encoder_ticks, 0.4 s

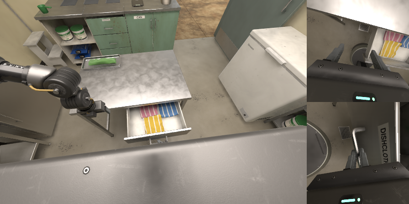R joints -13 21 -75 99 49 -31 -66, 238 -65 728, 64 27 -72, 74 2 67, 12. L joints 97 37 -124 134 -64 -25 4, 400 258 977, 17 0 -99, 3 -100 1, 80. Torso joints 856. Base. Head -7 60. Camera 116 -8 1535, 49 -6 -87, -12 -99 0
1902,2289,1192,3173,2600,1697,1301,12,3150,2466,643,3568,1314,1758,2090,80,856,0,0,2048,1969,2733

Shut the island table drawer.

1917,2287,1201,3168,2586,1689,1311,6,3150,2467,643,3567,1315,1759,2088,80,856,0,0,2048,1969,2733
